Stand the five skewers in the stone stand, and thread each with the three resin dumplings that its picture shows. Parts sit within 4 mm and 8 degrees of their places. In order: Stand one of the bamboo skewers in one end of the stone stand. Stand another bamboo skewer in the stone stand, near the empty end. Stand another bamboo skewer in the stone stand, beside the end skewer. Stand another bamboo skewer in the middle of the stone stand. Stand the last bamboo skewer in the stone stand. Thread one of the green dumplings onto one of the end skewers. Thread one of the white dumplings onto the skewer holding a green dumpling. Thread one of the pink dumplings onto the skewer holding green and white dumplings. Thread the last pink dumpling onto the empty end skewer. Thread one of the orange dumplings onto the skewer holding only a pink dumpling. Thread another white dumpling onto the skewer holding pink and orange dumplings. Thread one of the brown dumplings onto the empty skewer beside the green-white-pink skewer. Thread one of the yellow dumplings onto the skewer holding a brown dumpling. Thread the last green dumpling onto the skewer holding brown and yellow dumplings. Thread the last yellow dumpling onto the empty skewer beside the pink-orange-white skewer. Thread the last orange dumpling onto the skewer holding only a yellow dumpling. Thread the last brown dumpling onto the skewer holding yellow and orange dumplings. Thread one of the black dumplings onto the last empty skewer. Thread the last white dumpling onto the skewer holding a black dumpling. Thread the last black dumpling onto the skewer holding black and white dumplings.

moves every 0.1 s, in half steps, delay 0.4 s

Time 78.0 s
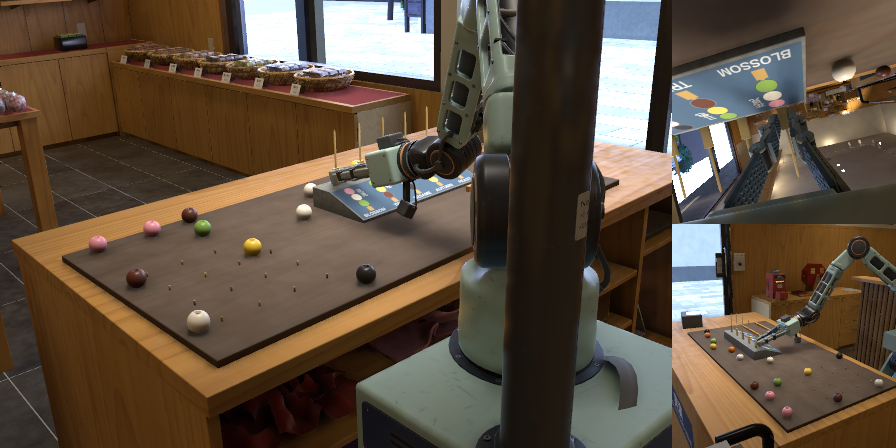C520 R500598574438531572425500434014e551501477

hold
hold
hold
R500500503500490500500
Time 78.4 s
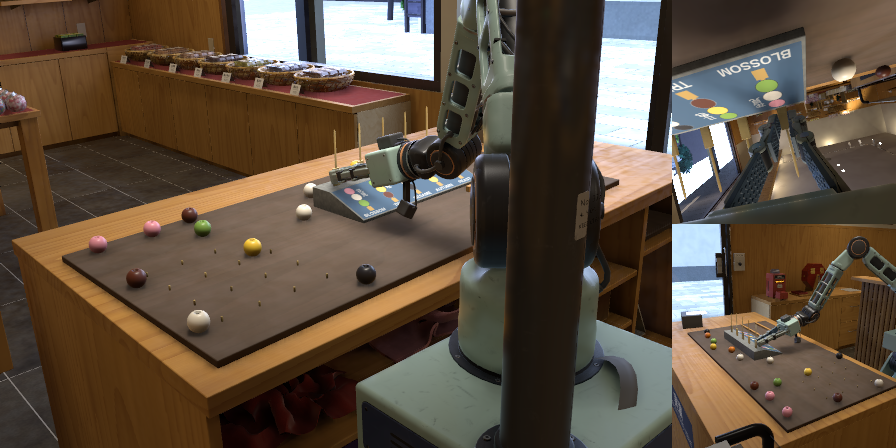C520 R500598574438532571425500434014e551501476

R500500503500480500500
R503500503500484500500
hold
R500500500500500500500
hold
R499500499500500500527
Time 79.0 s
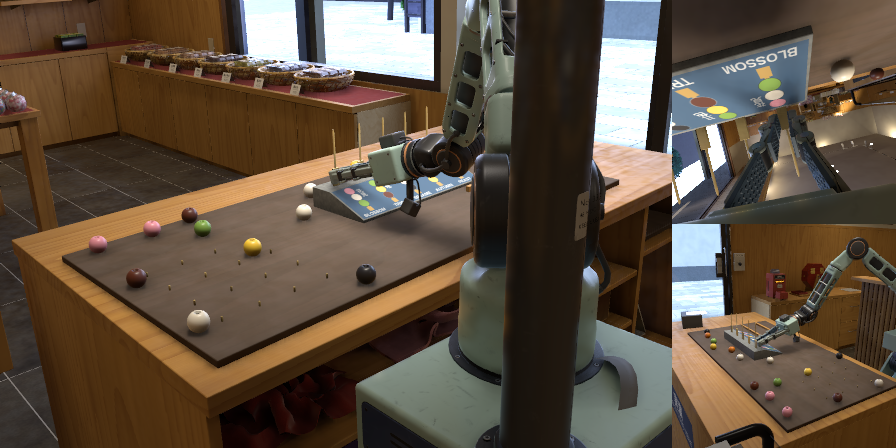C520 R500598574433532567430500429014e553503477

hold
R500500500
hold
hold
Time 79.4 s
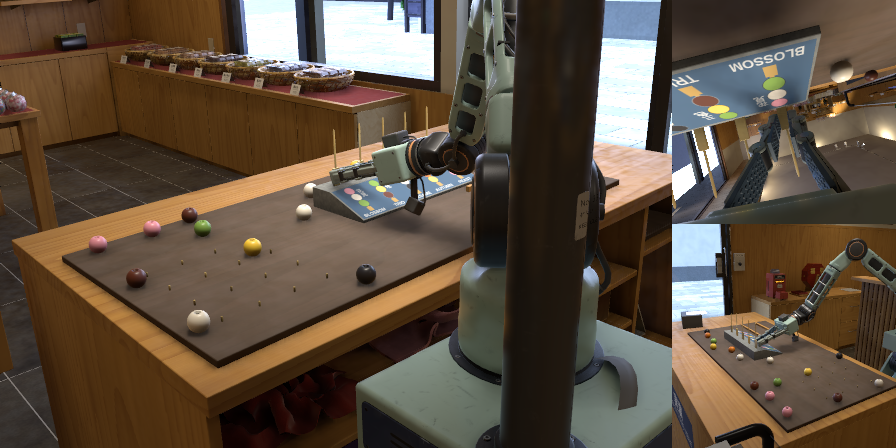C520 R500598575431532565431500427014e554503478

hold
R501498499
R510488487
R518474476499500499500
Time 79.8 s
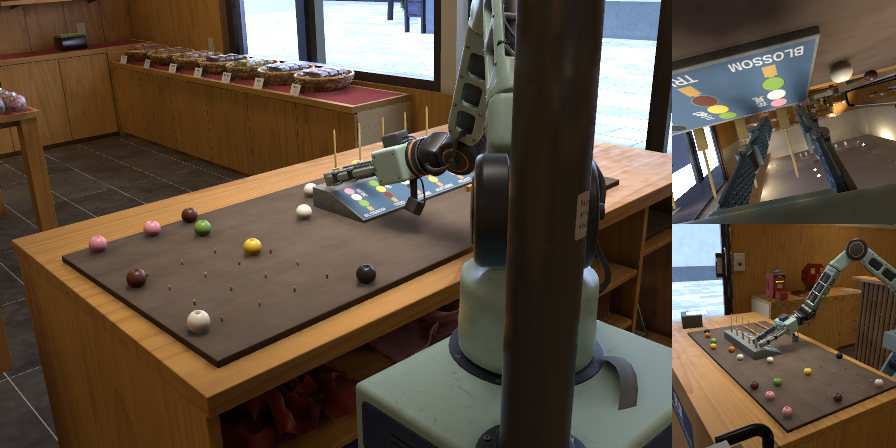C520 R500597574431532565431500427041e554503478

R518458459496496493500
R506454445493492487500
R475466442488488483500
R440482447486484478500
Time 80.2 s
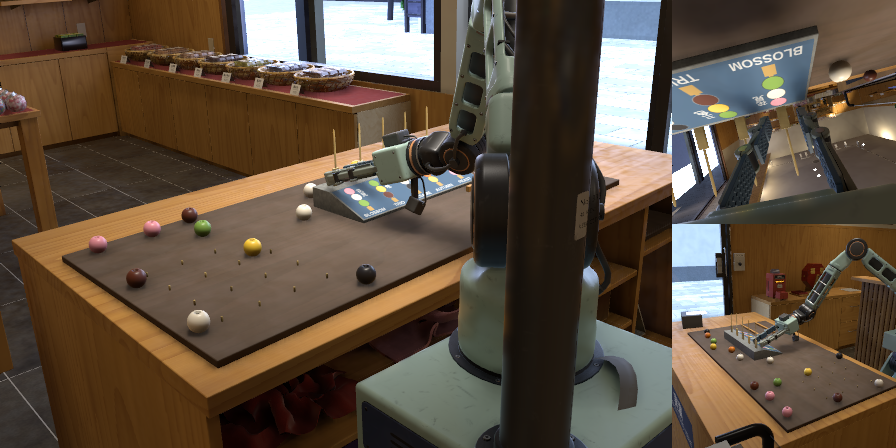C520 R501597573431532565431500427041e554502477

R413496458484482473500
R399504461483482472500
R395510465484482473500
R396510469485484475500
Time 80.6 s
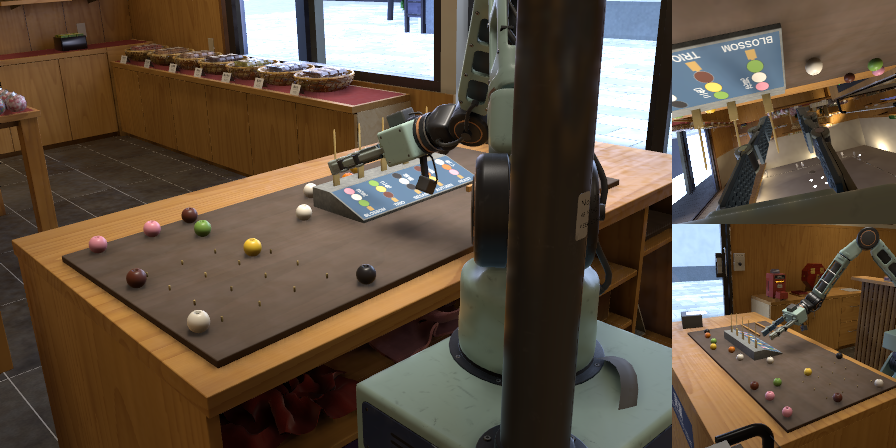C520 R501588563431541560435502424041e552490466

R395510473484484476500
R395512476484486476500
R396518478484486476500
R394520478486486478500
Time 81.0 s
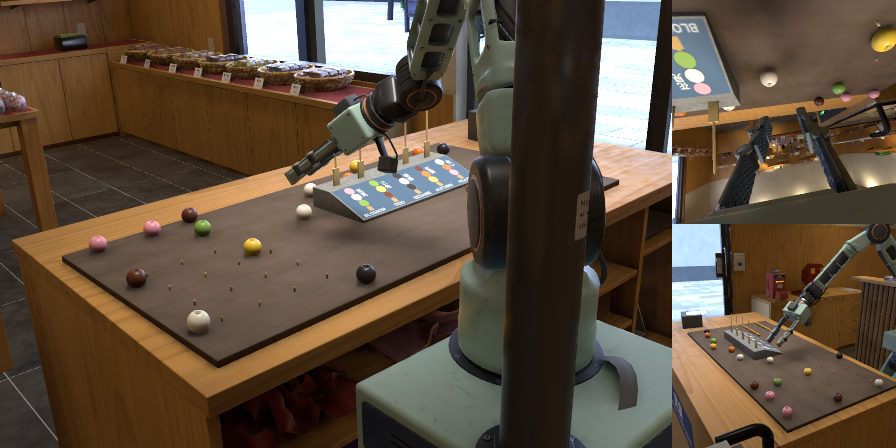C520 R480589554434561544447504415041e541485460

R401524482487486479500
R415526484488488480500
R440524490491490483500
R466520495494494489500
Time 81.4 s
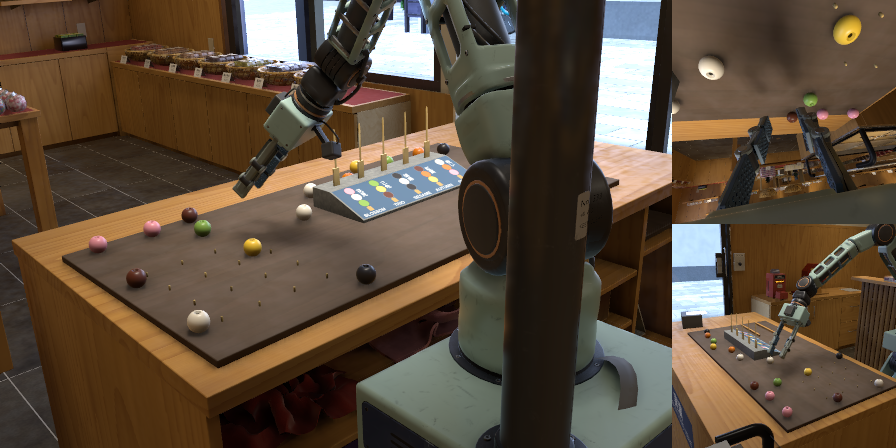C520 R457591549442576529458503409041e523487460

R487512499
hold
hold
hold
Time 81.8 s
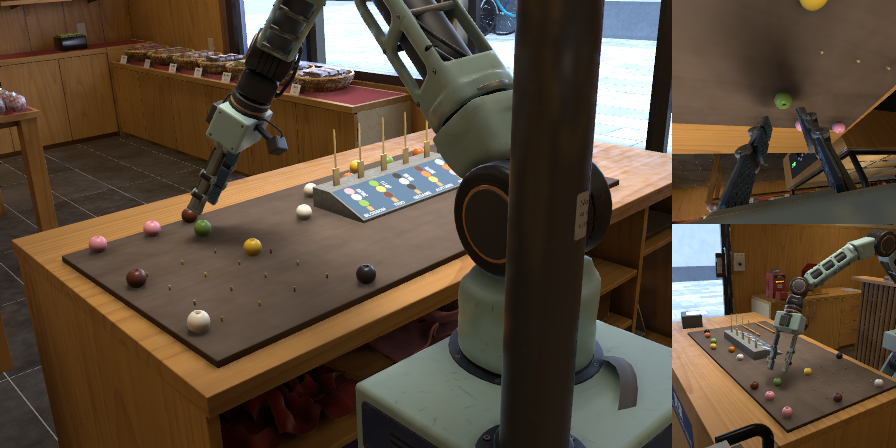C520 R439597545453587517467500406041e506496462

R500510500
R500518503
R500528503
R501530501
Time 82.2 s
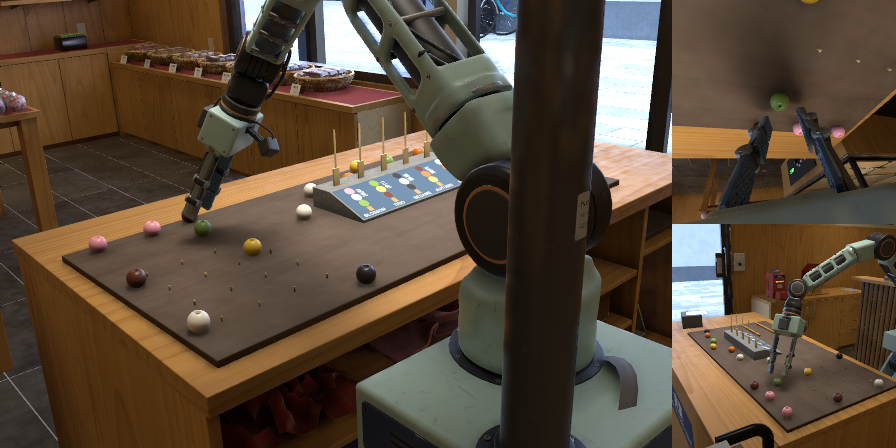C520 R437598545454588515468500405041e504498462

R500526500
R500520500
R500514500
hold
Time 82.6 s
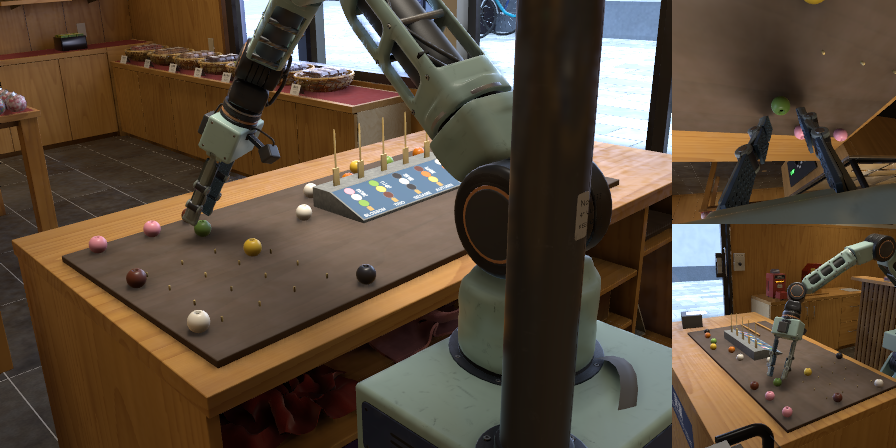C520 R437602545454587515468500405041e503500464

R499502499
hold
hold
hold
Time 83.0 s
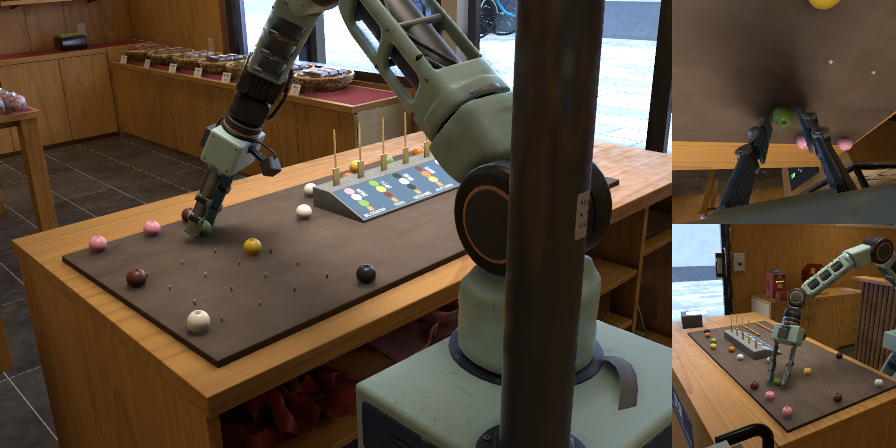C520 R437607545454587515468500405041e503502465

R500500500500498500482
hold
R500500500500500500500
hold
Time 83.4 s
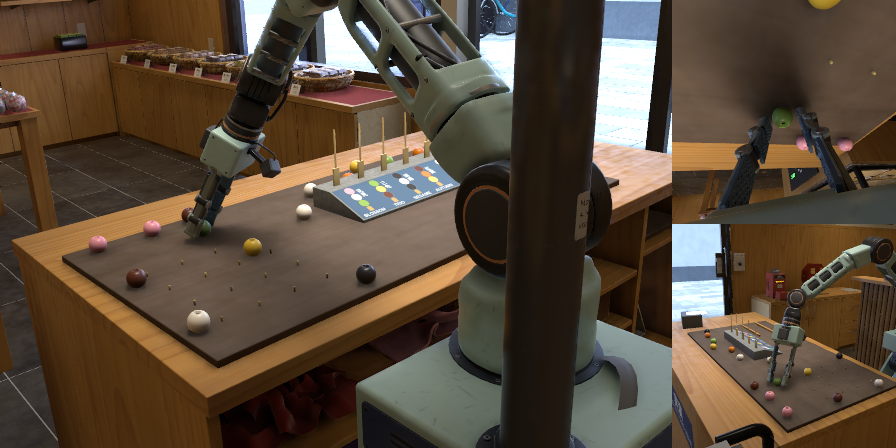C520 R437607545454587515468500405041e503502465

hold
hold
R501496501500500500493
R504482501500500500504
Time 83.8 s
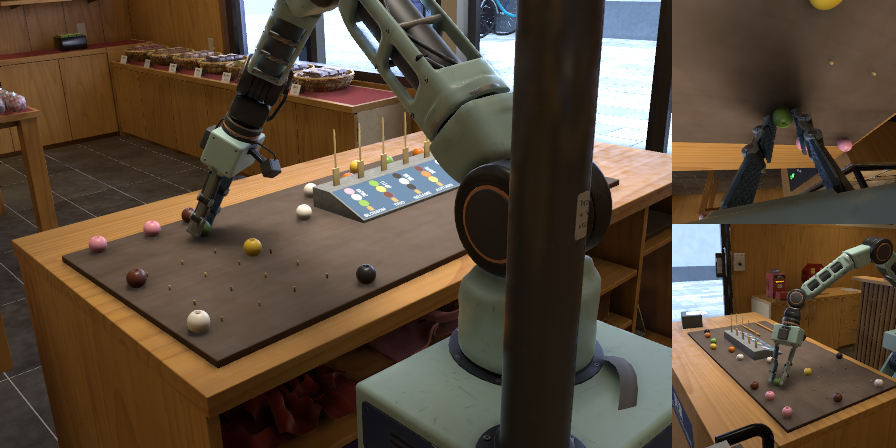C520 R437607545454587515468500405028e503502465

R510466504500502500500
R530450515500504500500
R553440526500506500500
R570436534500508500500
R577440536500508500500
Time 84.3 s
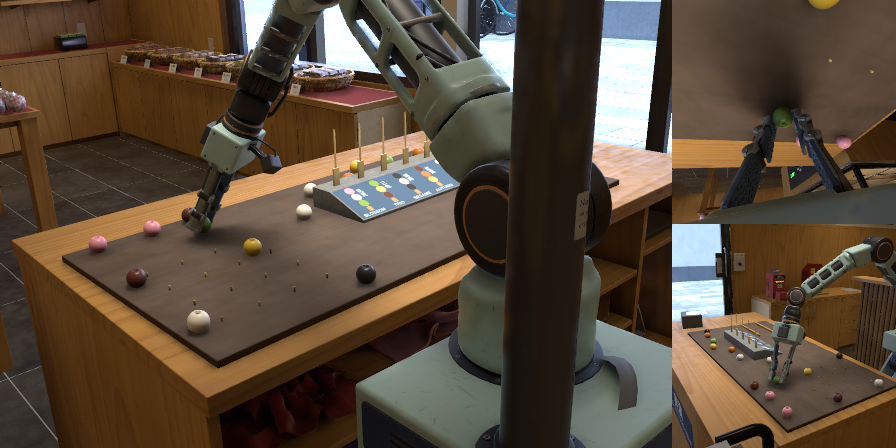C520 R438604545454587515468500405028e503501465

R578444537500508500500
R580444536500508500500
R581444534500510500500
R581448531499510499500
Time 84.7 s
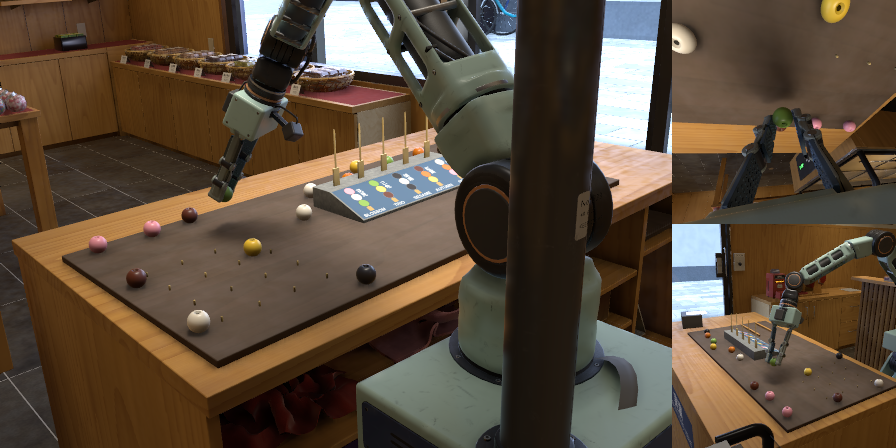C520 R450591551455587518463500407028e509496463

R584448534500510500500
R584450534500510500500
R585454538500510500500
R585460541500510500500
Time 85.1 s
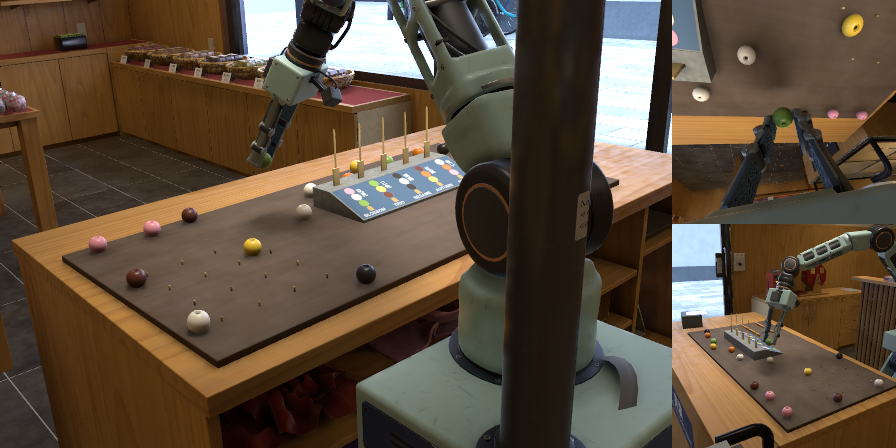C520 R467579559456587521457500410028e516491462

R583468541500510500500
R574478538500508500500
R557490530500506500500
R536502521500506500500
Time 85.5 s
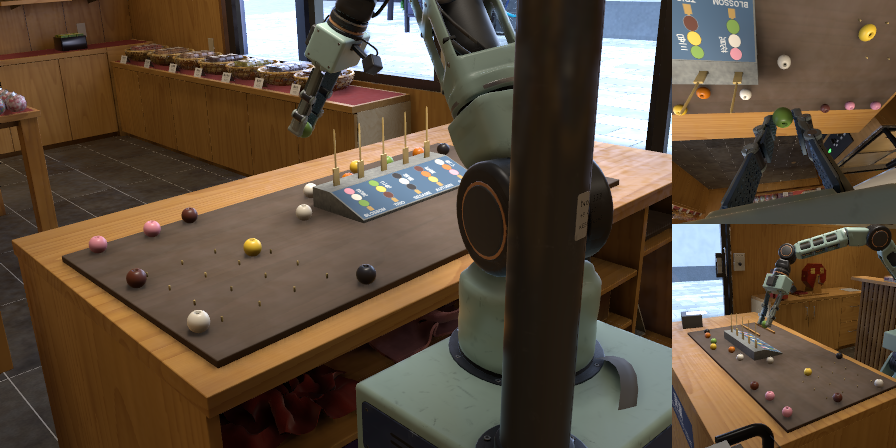C520 R486568567458587524451500413028e523490463

R516506510
R503502503
hold
hold
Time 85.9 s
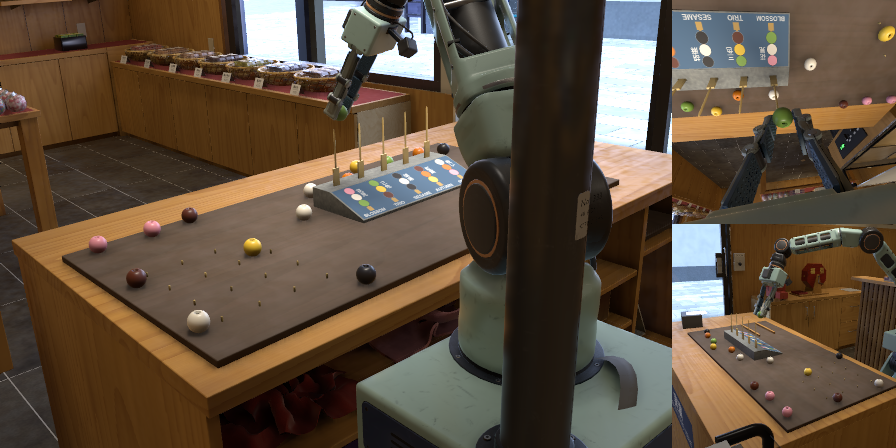C520 R501565574459587526446499416028e529493468

R492502506
R483504512
R479510513
R480512512
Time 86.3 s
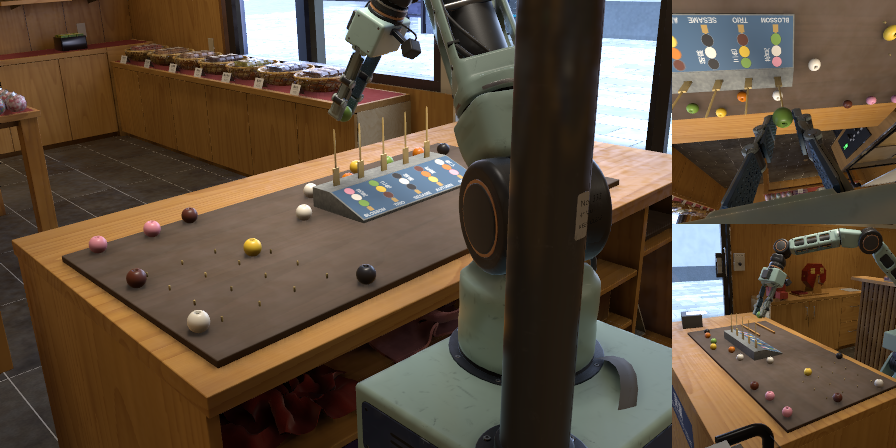C520 R502565575459587526445500417028e529493468

R487514510
R492516506
R497520503
R500522500
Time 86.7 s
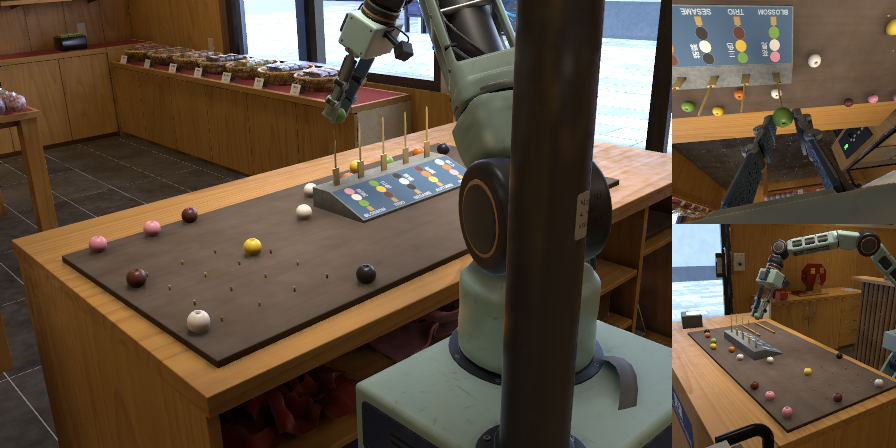C520 R498567577459588526445499417028e528496471

R500528500
R500534500
R500540500
R500546500
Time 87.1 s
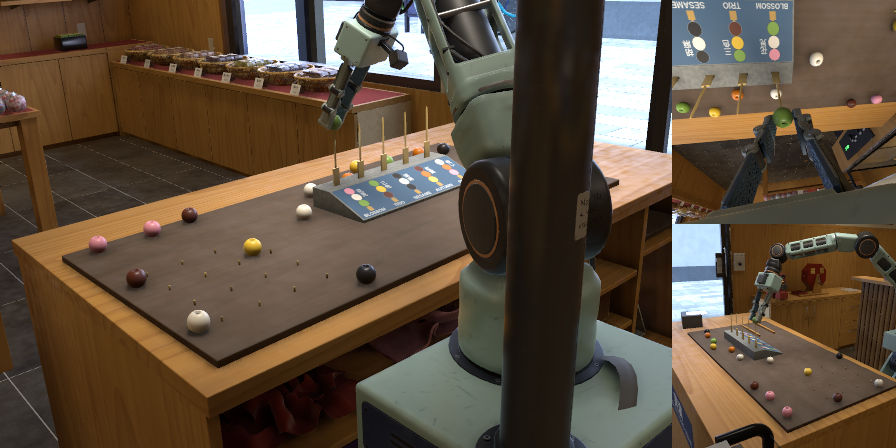C520 R497571578459587526445499417028e527497472

R500546500
R500542500
R501530501
R500522500
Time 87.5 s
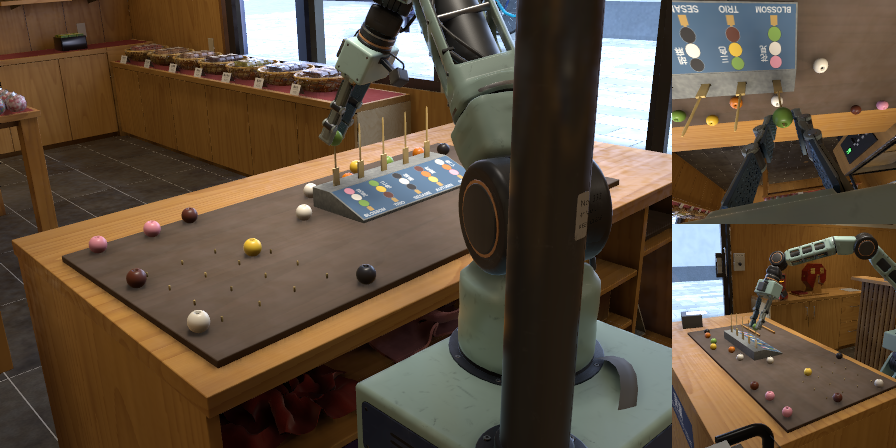C520 R497580578459587526445499417028e527499473

R500514500
R500510500
hold
R500502500
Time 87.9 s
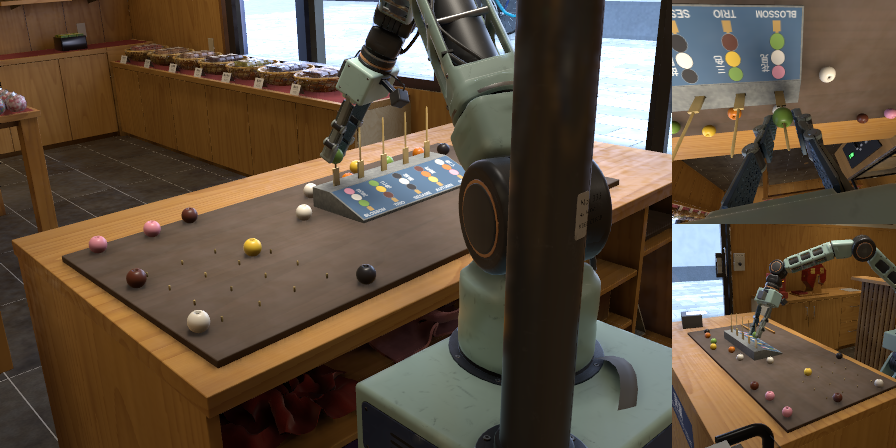C520 R497586578459587526445499417028e527500474

hold
hold
R500500500500500500513
hold
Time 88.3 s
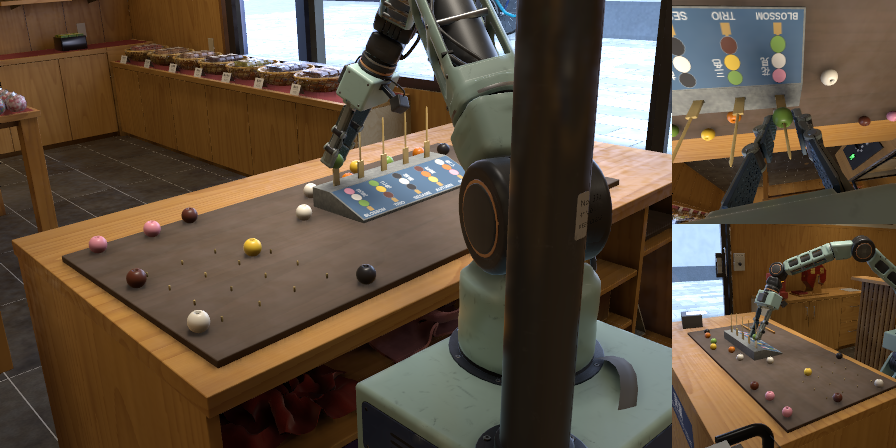C520 R497588578459587526445499417028e527501475

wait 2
R500490500
R500472500
R499444499
R499418499
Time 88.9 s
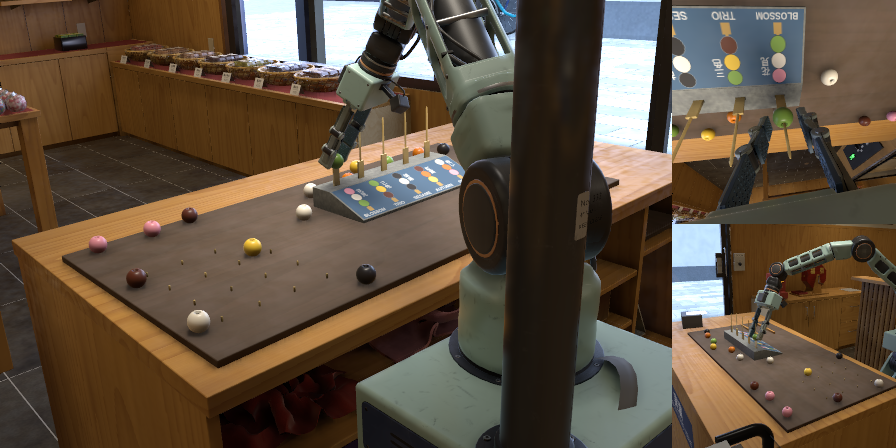C520 R497588578459587526445499417041e527501475

R501404499500498497500
R503404497501492493500
R500406494504484484500
R500408492505476474500
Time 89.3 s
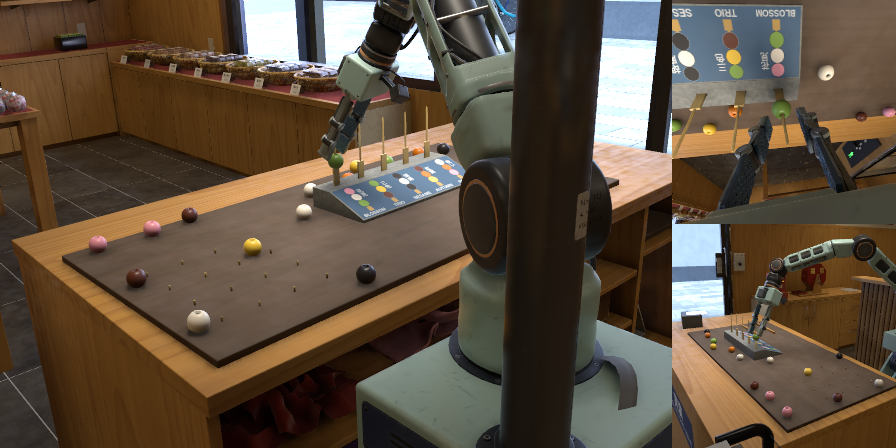C520 R497582578459587526445499417041e527499474

R500424489505468469500
R498450487507464465500
R497470489508462463500
R493484490508462463500
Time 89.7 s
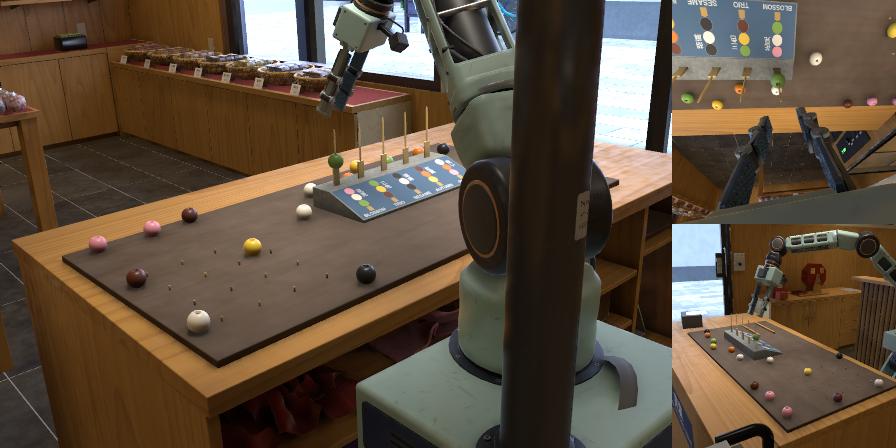C520 R497561577463589526450504413041e526497471

R490492496508462460500
R486498503508462460500
R480506509506462462500
R482518513506462462500
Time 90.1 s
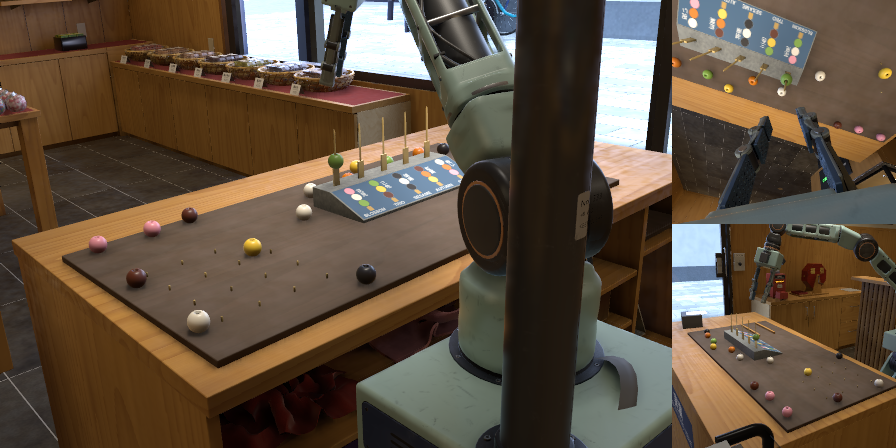C520 R497548575481595523477519404041e522500473

R479530519508462463500
R476538524509462462500
R476550530509464462500
R476562533509464462500
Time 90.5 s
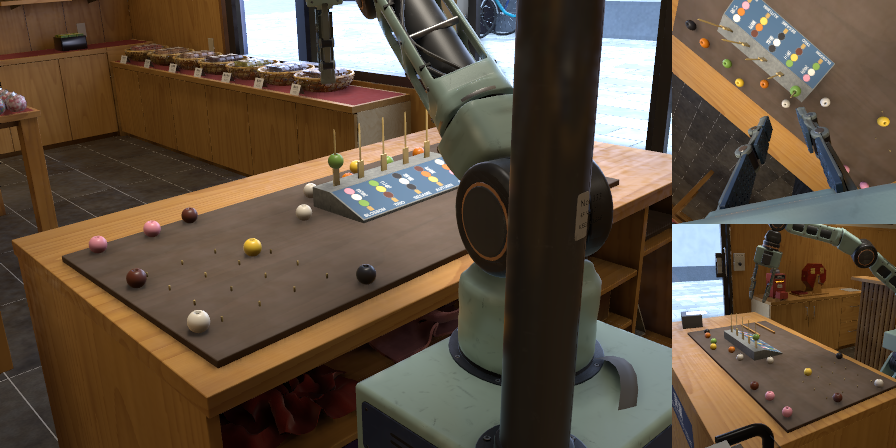C520 R494547575503596527513526404041e514507475

R478572534508462463500
R478584534508464463500
R481594531508466466500
R482600527508470472500
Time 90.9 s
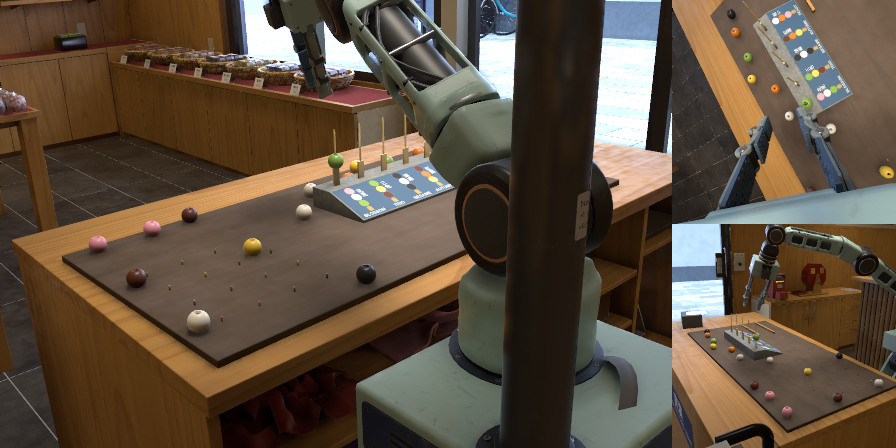C520 R489556580521591536546523414041e505512475

R488598521507476476500
R490598516504482482500
R496582510503488489500
R499554504503492494500
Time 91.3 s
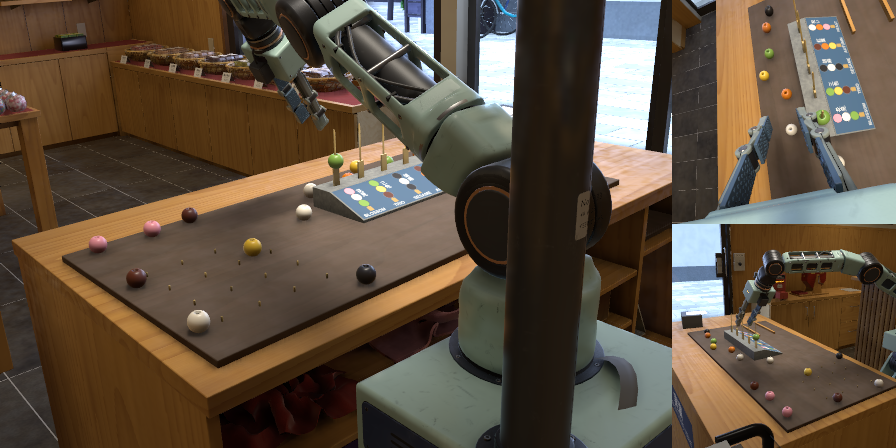C520 R484574587534581548573510432041e495518472

R500530500
R499514499
hold
R500500500
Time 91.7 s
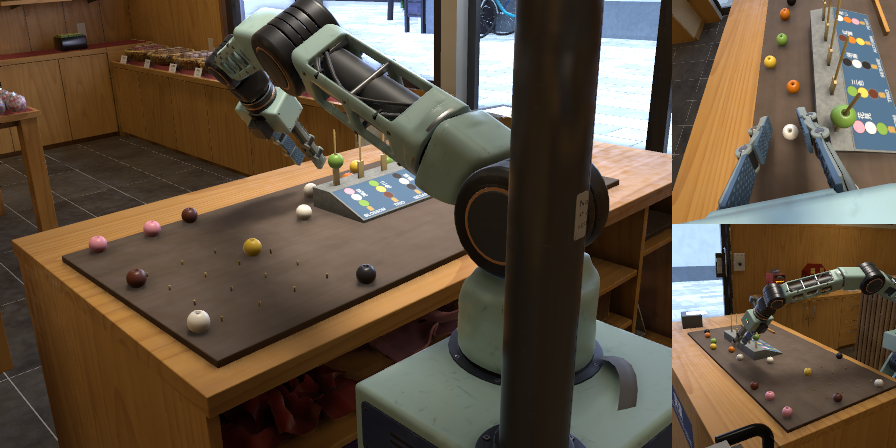C520 R482595591538574556582500443041e488526471

hold
R500504500500500500495
R499514499
R497524497
R499530499
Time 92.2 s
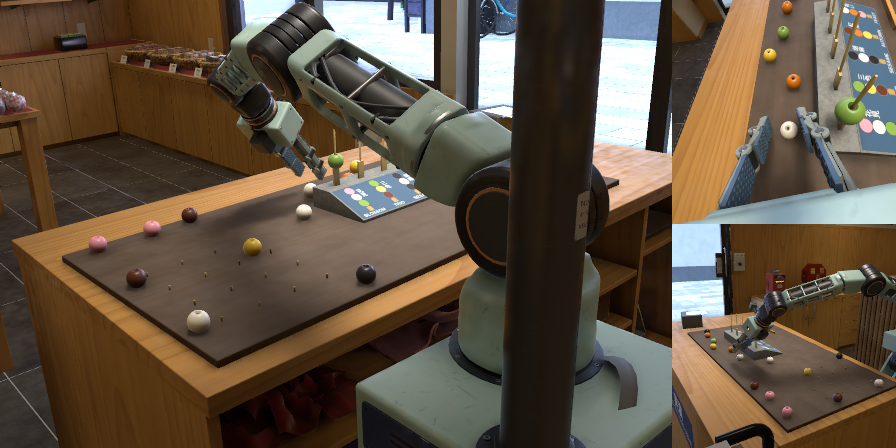C520 R482599591538573557583500445041e487527471

R500528500
R501526499
R500518500
R500510500
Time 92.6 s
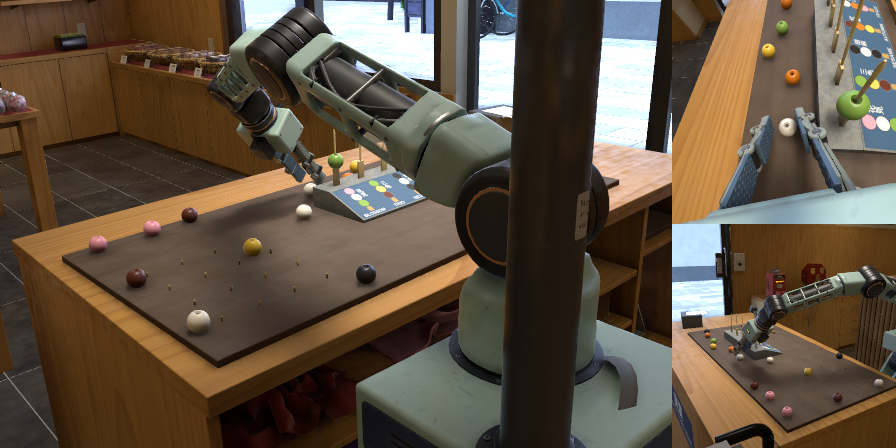C520 R482602591538573557583500445036e486529471

hold
hold
hold
R500500500500500500487
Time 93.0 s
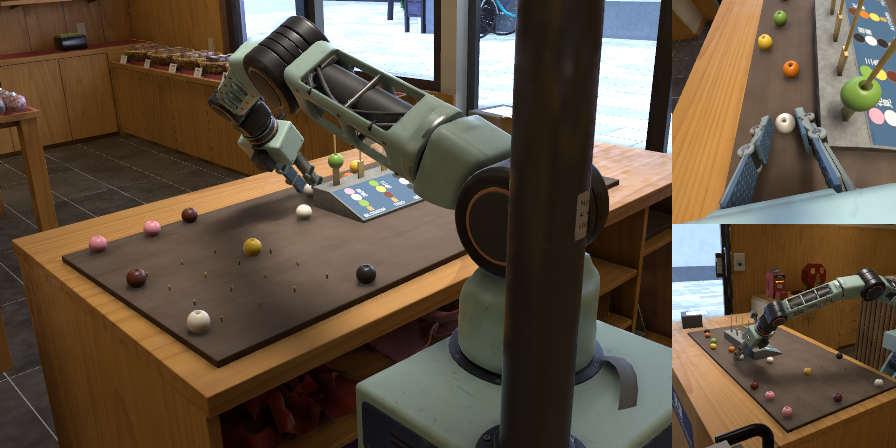C520 R482607590538573557583500445036e486531471

hold
hold
hold
R500490500
R500472500500500500495
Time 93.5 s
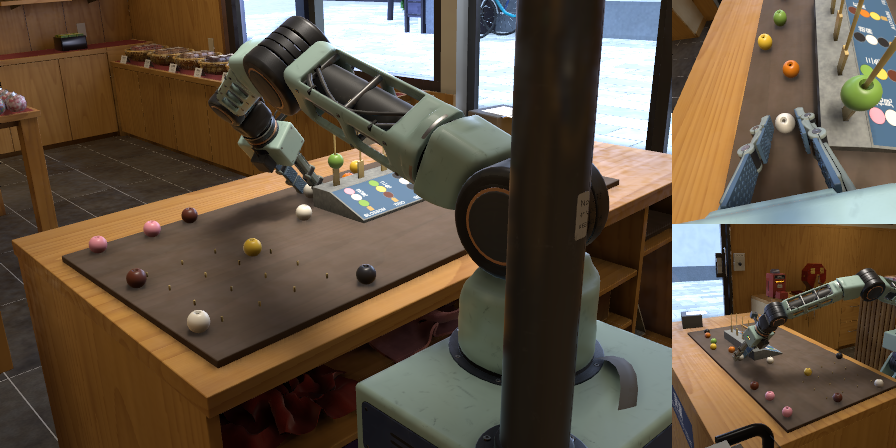C520 R482607590538573557583500445035e486531471

R500446500
R499422499500502500500
R500406494500506500500
R500402489500510500500
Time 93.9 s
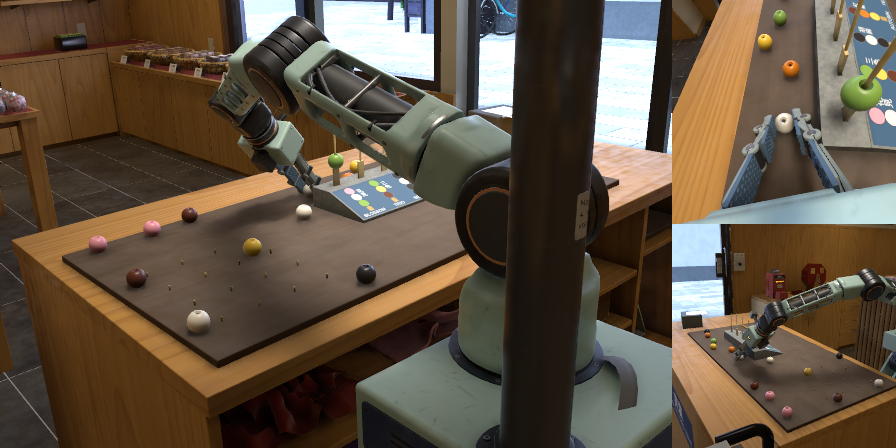C520 R482607590538573557583500445027e486531471

R504398487500514500500
R517402483499516499500
R534412480499514499500
R548426477500512500500
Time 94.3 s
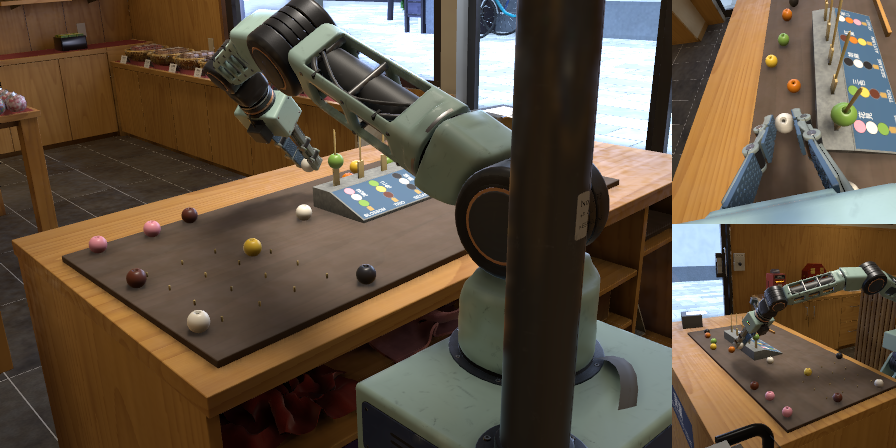C520 R482591590538573556582500443027e488524470

R549448470500514500500
R539478463500516500500
R523504464500516497500
R514518471500512497500
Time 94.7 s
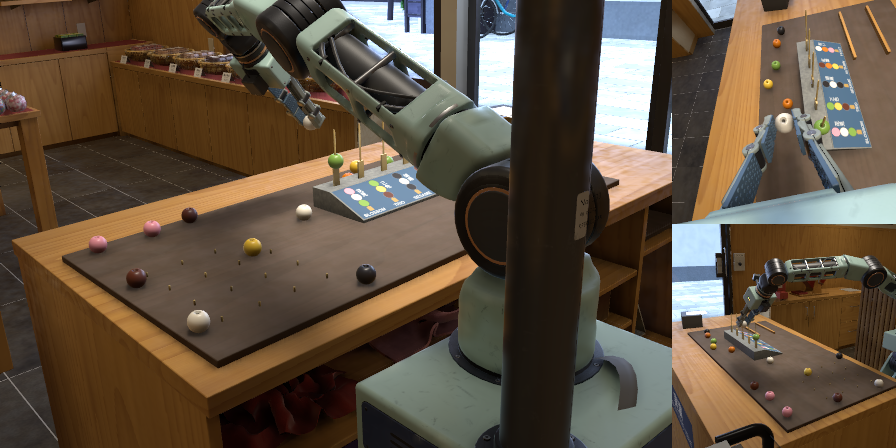C520 R485570586544573552576500435027e491519470

R508520483500508500500
hold
hold
hold
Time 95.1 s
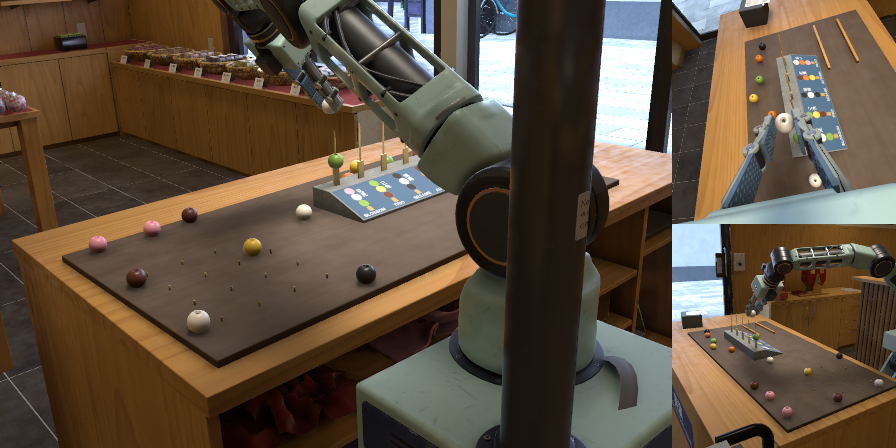C520 R494564578550573547568500427027e491510463

R500508500
R500514500
R500516500
R500516500
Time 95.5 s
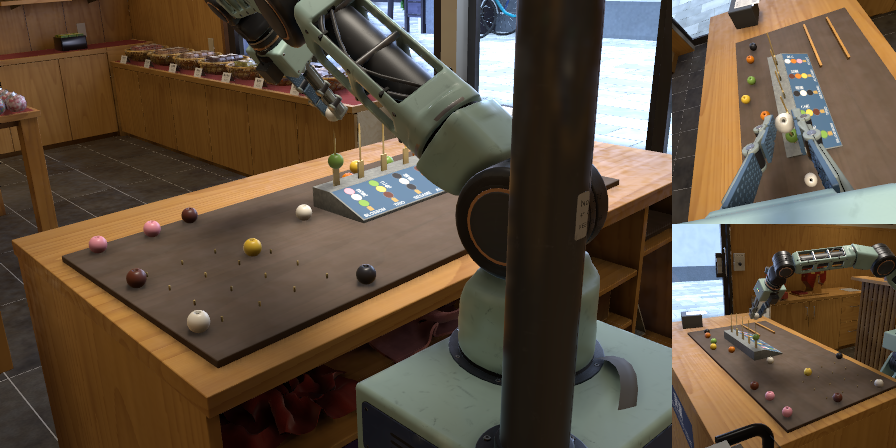C520 R495566577551573545566500425027e490510463

R500518500
R499522501
R500526500
R500532500
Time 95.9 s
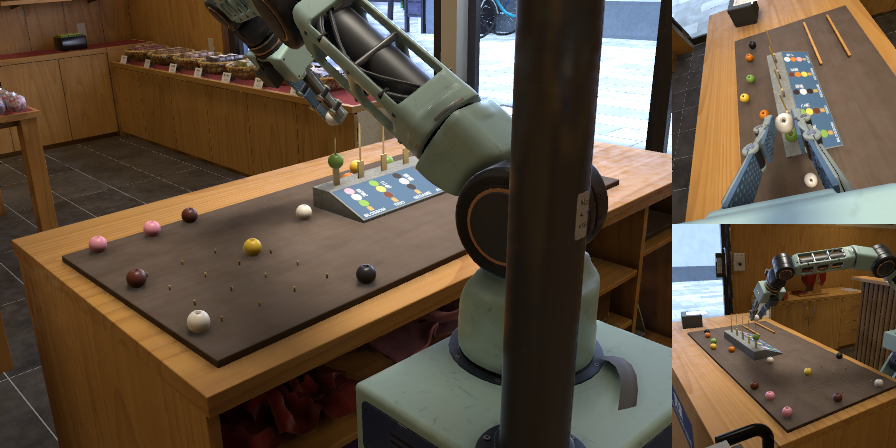C520 R495568577551573545566500425027e490510462

R500534500
R500534500
R500526500
R500520500
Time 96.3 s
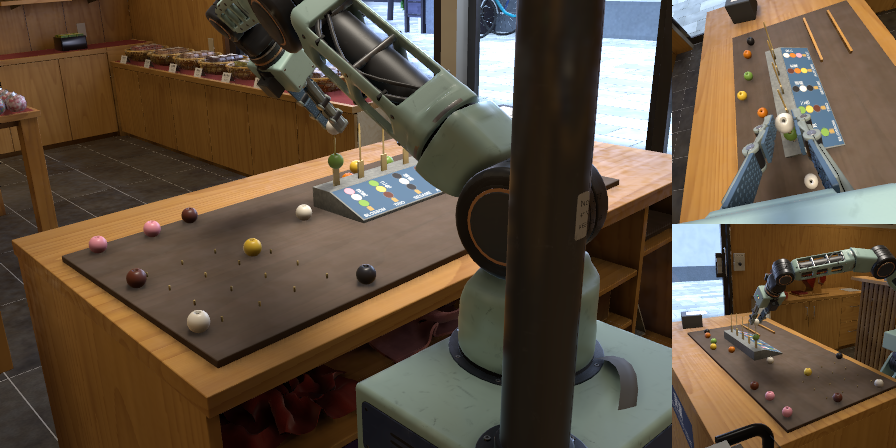C520 R495573577551573545566500425027e489512463

R500512500
R500508500
R500504500
hold
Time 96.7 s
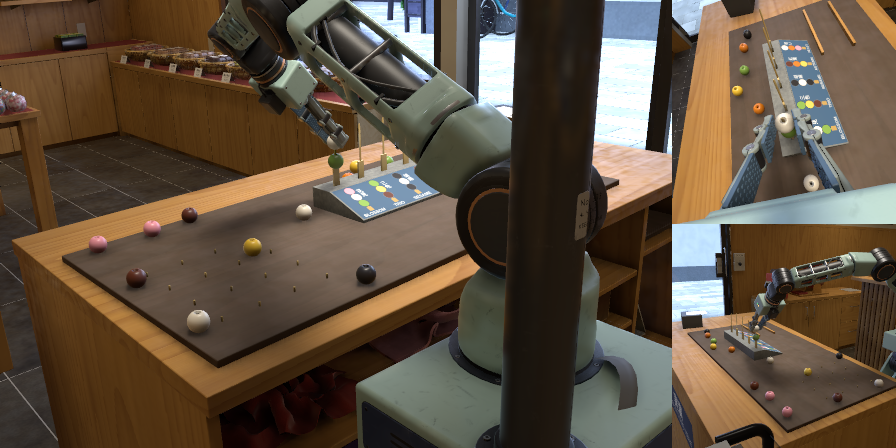C520 R495580577551573545566500425027e488514463

R500502500
hold
R500500500
hold
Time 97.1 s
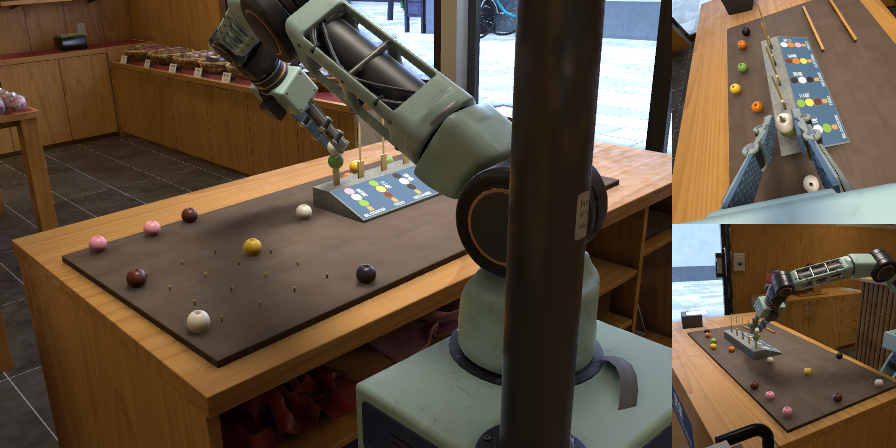C520 R495582577551573545566500425027e487514463

R500500500500500500514
hold
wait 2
R500496500
R500482500
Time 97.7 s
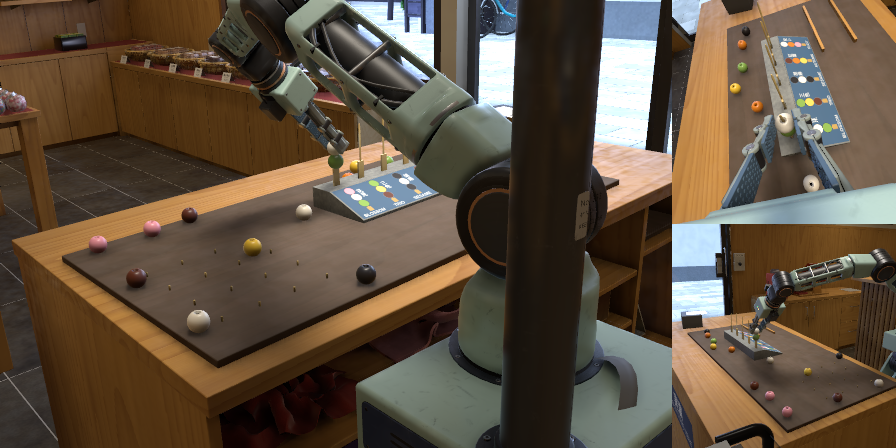C520 R495582577551573545566500425027e487514463

R499462499
R493440493500496500500
R484430485497490500500
R466440469496484501500
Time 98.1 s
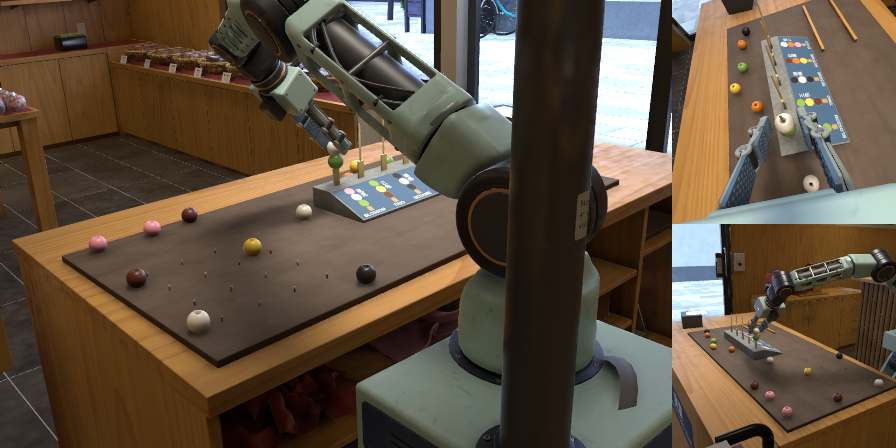C520 R495582577551573545566500425041e487514463

R447466457493480502500
R430496446493476502500
R421518443496474501500
R419530443496474501500
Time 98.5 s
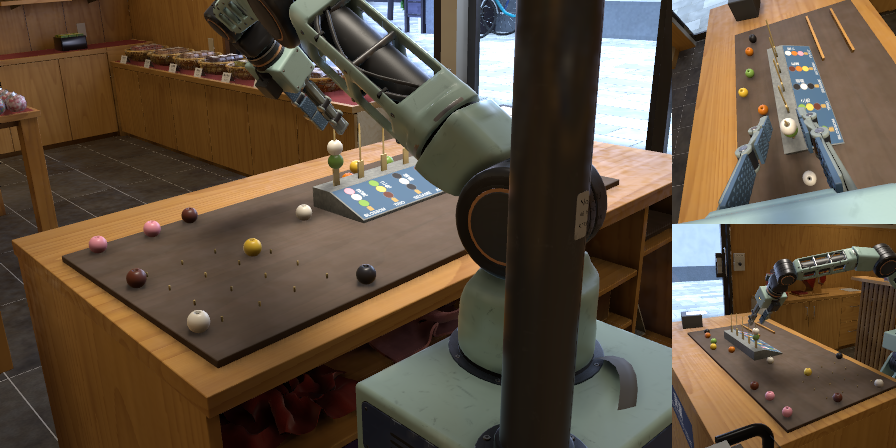C520 R493570576549574547569500428041e489509460

R417534445493474502500
R414536450492472503500
R412536456492472503500
R409534462492470503500
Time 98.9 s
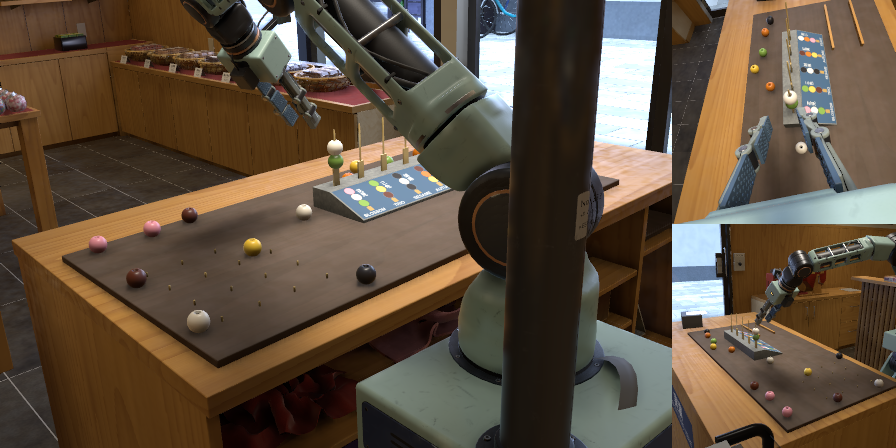C520 R479568565539576552581498441041e488500449

R405534463492470503500
R403530468493470502500
R403528470494472503500
R401528470493472504500
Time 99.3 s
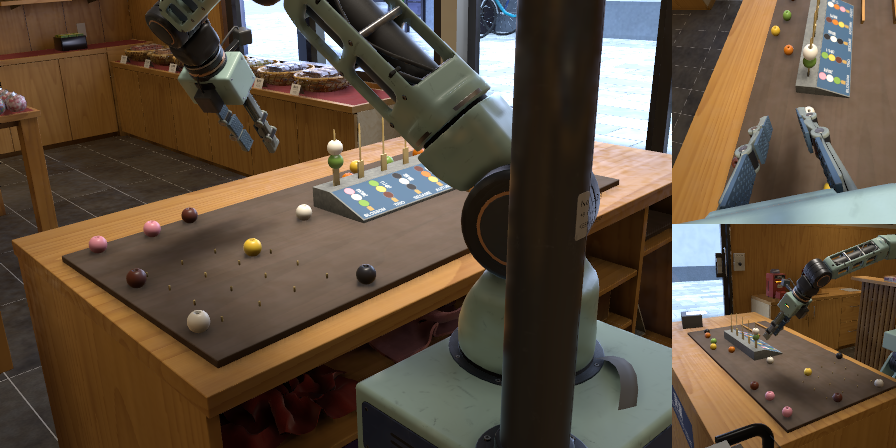C520 R460575554527579555591497459041e486497442

R402526472494474503500
R402528472494476503500
R400530468494476503500
R405530466494476503500
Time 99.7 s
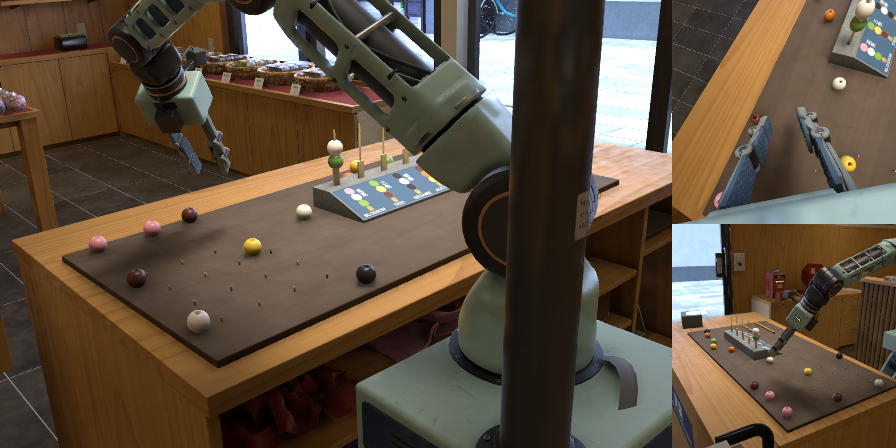C520 R439582546514582555598496480041e482500441

R408532466494478503500
R413534469496480501500
R423534473496480501500
R445530480497484503500
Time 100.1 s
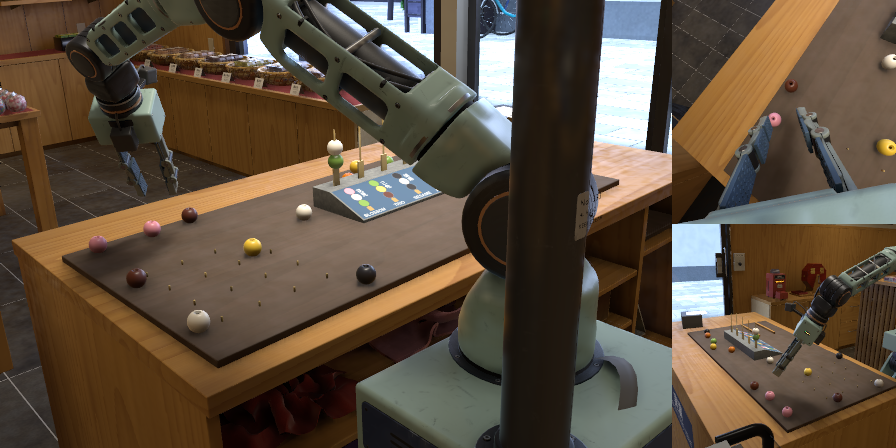C520 R418588539503585552600498499041e477507443

R470520491499488504500
R487510496
hold
R500500500
